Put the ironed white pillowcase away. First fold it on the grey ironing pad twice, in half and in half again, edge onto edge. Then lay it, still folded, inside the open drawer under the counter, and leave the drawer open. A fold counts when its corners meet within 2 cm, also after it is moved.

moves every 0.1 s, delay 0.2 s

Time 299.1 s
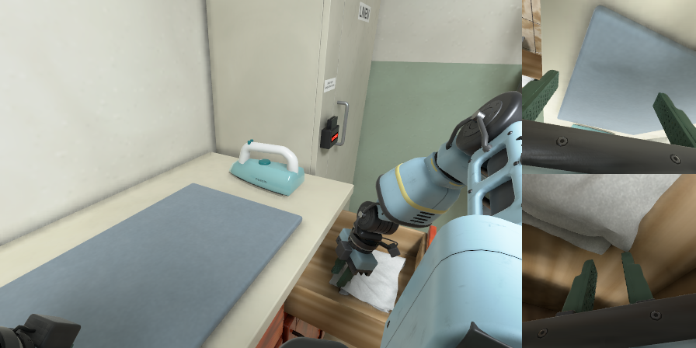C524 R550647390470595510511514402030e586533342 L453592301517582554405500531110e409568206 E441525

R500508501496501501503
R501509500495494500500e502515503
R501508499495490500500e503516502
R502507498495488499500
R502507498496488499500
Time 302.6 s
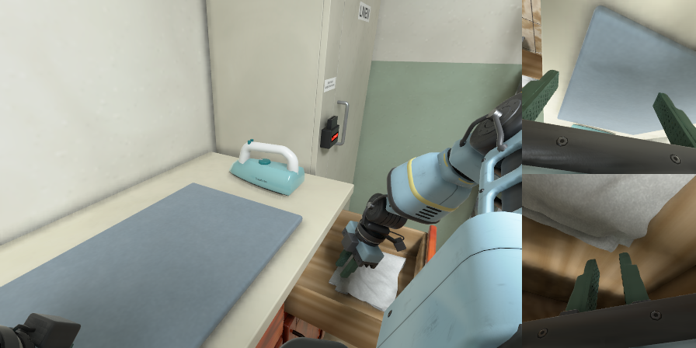C524 R553643393466593512510516402032e590532340 L453591301517582554405500531110e409568206 E441525

R502503509496516499500
R502503509496516499510
R502503509497516498500
R502503509497516498510e492503506
R502503509497516498500
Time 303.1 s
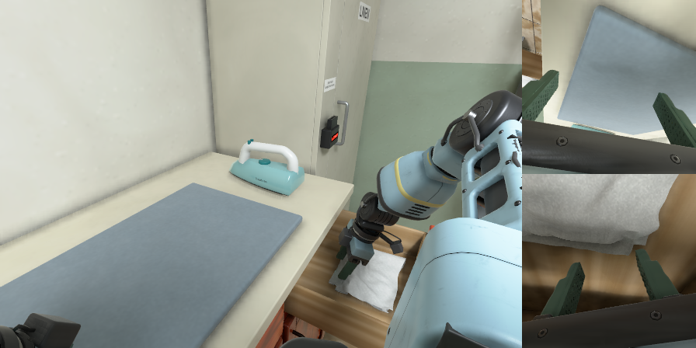C524 R554645398473595514480508402060e584533343 L453591301517582554405500531110e409568206 E441525

R502503508496516499510
R502504508496516499500
R502504508497516499506
R502506507497514499500
R501508506497510499500
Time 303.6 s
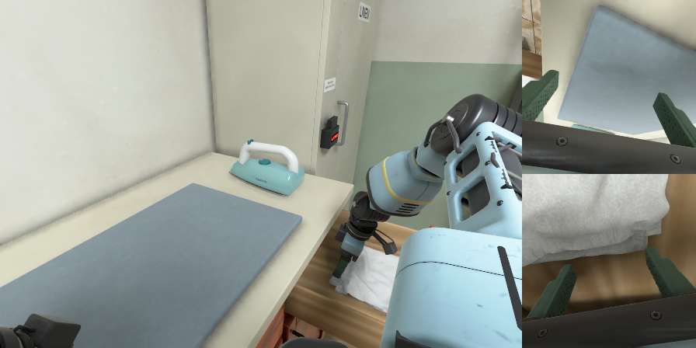C524 R555647403480597514452503412086e579534346 L453591301517582554405500531110e409568206 E441525

R501512503499506499500
R501514501
R500511500500500500500
R500508500
R500506500
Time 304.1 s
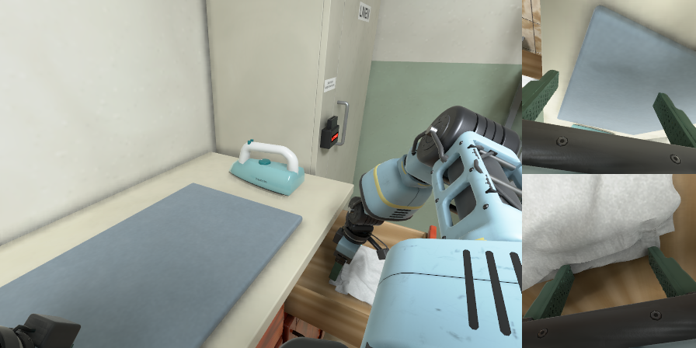C524 R556653405483598514441501419086e576539349 L453591301517582554405500531110e409568206 E441525

R500505500500500500503
R500503501
R501503501500500500503
R501503501
R501503501500500500503
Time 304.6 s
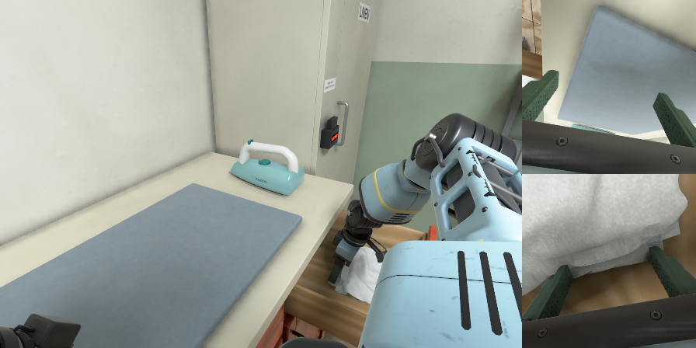C524 R556655405483598514441501419092e577541350 L453591301517582554405500531110e409568206 E441525

R502503501
R502503501
hold
hold
hold
R502503501501500499503
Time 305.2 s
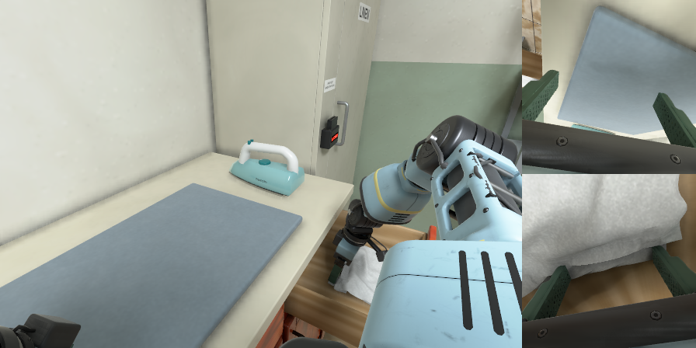C524 R556655406482598513441500419095e577542350 L453591301517582554405500531110e409568206 E441525

R502503502501500499506
hold
R502503501500500500500
hold
R502503501
hold
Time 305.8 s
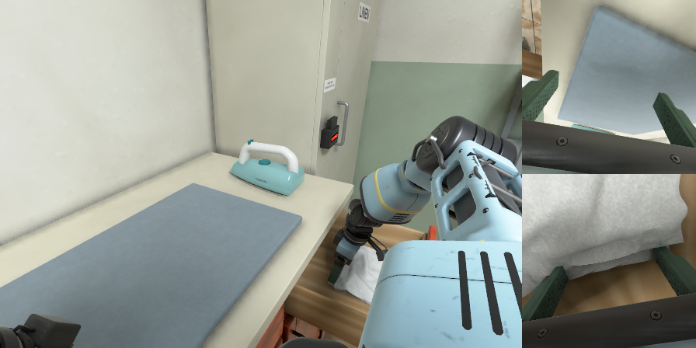C524 R557655406482598513441500419101e577543350 L453591301517582554405500531110e409568206 E441525

R502503500500500499503
hold
R501503500
hold
hold
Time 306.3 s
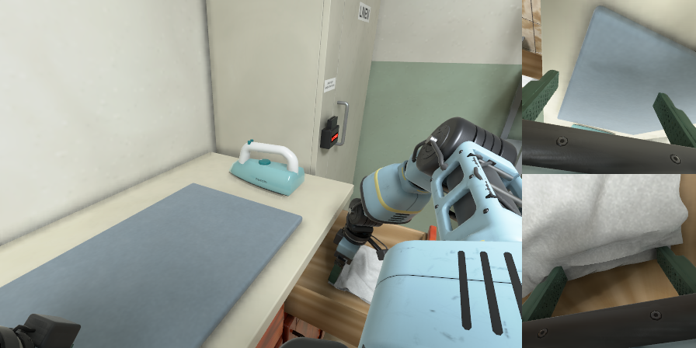C524 R557655407483598513441500419104e577543350 L453591301517582554405500531110e409568206 E441525

R501494500501500500500
R501485499501499499500
R503475494499498496497
R507468487496496493500
R511462480493494490500
R514459475492493487500
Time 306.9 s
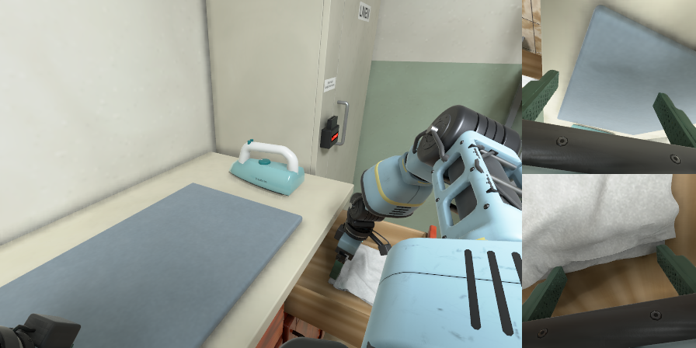C524 R558649405485598512442501418102e576536349 L453591301517582554405500531110e408568206 E441525

R516457473491493486500
R516457473491493485500e479461486
R516457473491492485500e479464484
R515459475491493487500
R510474484494496492500
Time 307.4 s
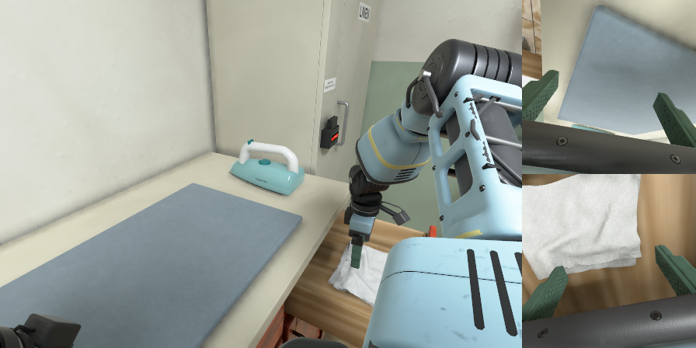C524 R565627393507600499453502412101e565514343 L453591301517582554405500531110e409568206 E441525

hold
hold
hold
R500500500
hold
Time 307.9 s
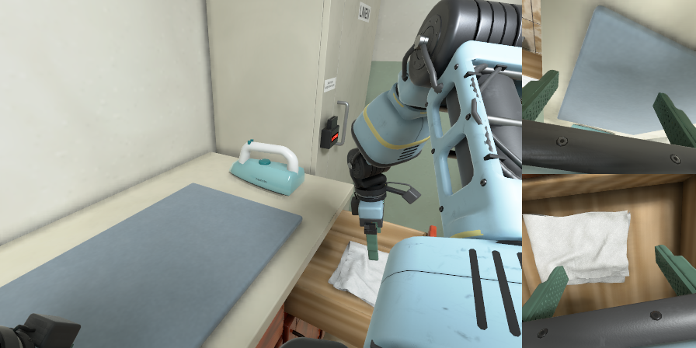C524 R570616386519598491459500409101e560505338 L453591301517582554405500531110e409568206 E441525

R496512501501500501472
R488533504503500505500
R483548506504500508460
R482552506505501509461
R481552506505501509460
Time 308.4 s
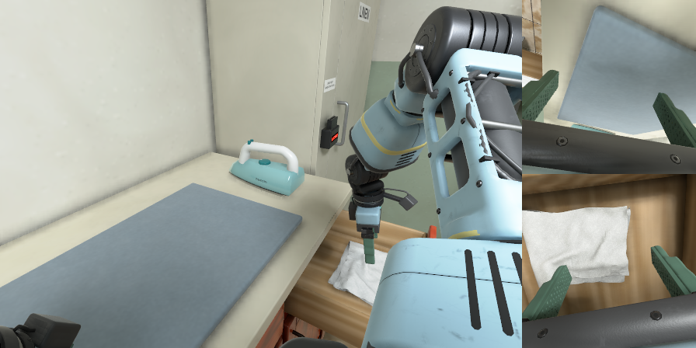C524 R567622387517598493459501409085e560509341 L453591301517582554405500531110e409568206 E441525

R480552506505500508464
R485542505504500506500
R493525503503500504500
R497513502
R498510501
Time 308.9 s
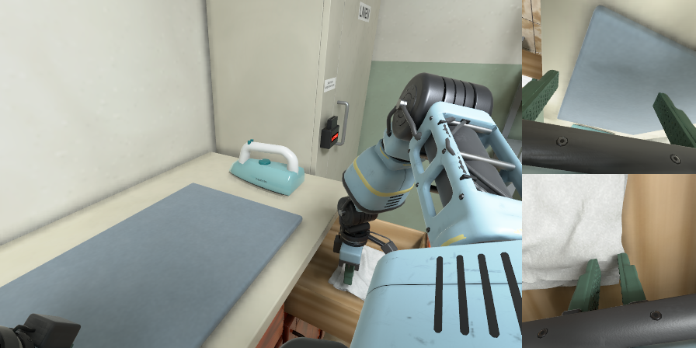C524 R558649389502600500458501409020e564527350 L453591301517582554405500531110e409568206 E441525

R499509500
R499506500
R500504500
R500504500
hold
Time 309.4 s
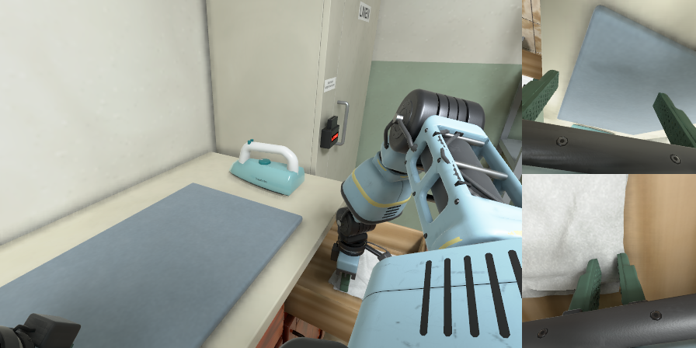C524 R557654390501600502458502409020e564532351 L453591301517582554405500531110e409568206 E441525

hold
R500499500
R501492500
R502483500499500499510e502486495
R505474499499500498500e500480493
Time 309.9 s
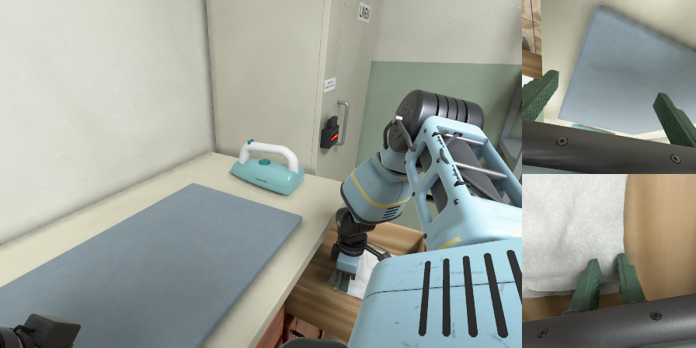C524 R557654390501600502458502409020e564532351 L453591301517582554405500531110e409568206 E441525

R509467497498500496532e497473490
R514460495496500494500e494469488
R516456495496500493532e493468486
R517455495496499492500e493469485
R517455494495499492532
